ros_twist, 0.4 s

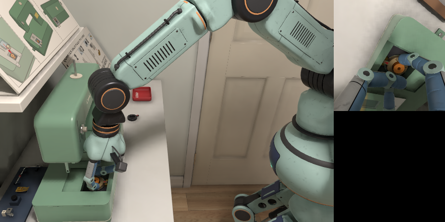R 500 368 76, 12 4 -99, 93 33 12, 30, tips 0 20 120, 23 12 147, -21 11 147. Base. Camera 226 793 576, 22 -83 -52, -96 -29 5

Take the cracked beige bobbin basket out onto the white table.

twist: {linear: {x: 0.000, y: -0.001, z: 0.003}, angular: {x: 0.00, y: 0.00, z: 0.00}}
gripper: {position: 0.028}
thumb: {thumb_x: 0.000, thumb_y: -0.002, thumb_z: 0.002}
index: {index_x: 0.000, index_y: 0.000, index_z: 0.000}
middle: {middle_x: 0.008, middle_y: 0.002, middle_z: -0.005}
cmd_vel: {linear: {x: 0.000, y: 0.000}, angular: {z: 0.000}}
